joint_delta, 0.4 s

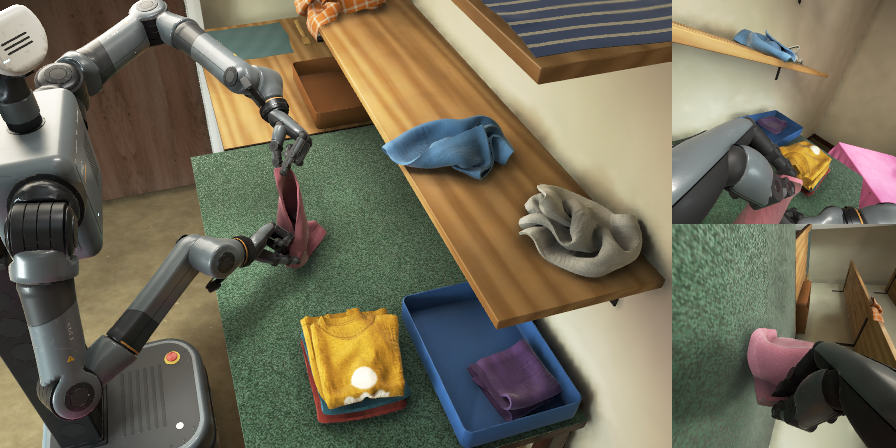R joints -11 32 -27 136 12 -45 -50, 506 -135 78, 80 -16 -59, 24 97 6, 0, tips 16 38 124, 24 51 125, 6 44 65, -13 41 58. L joints 84 65 -75 114 130 -26 30, 513 -65 269, -44 -69 -57, -83 56 -3, 0, tips 14 -37 124, 24 -50 125, 6 -45 64, -14 -43 56. Torso joints 574. Base. Camera 345 -1092 1070, 19 71 -68, 96 -28 -2

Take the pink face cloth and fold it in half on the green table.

R555566555531654405526501t502516494i499484493m500501498r500501498 L504493530473496399433500t505484495i499515494m500500500r500500500 B500500500
